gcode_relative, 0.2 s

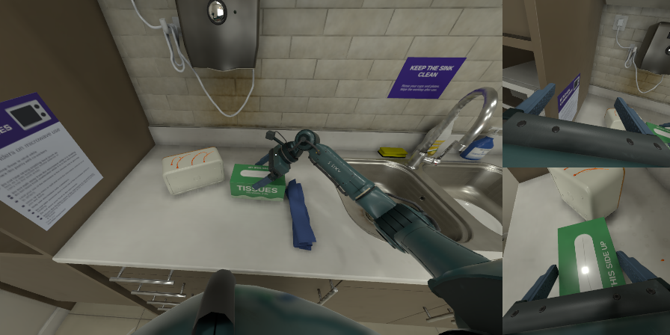R 554 -103 83, 16 68 -71, 97 -24 -1, 107. L 344 413 450, 98 6 -17, 4 -99 -10, 110. Base. Head -9 40. Camera 113 -13 494, 76 -11 -64, -15 -99 0

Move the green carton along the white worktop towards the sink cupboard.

T1 G91 G1 X-0.1 Y0.0 Z-1.2 A0.0 B0.0 C0.0 S103.9
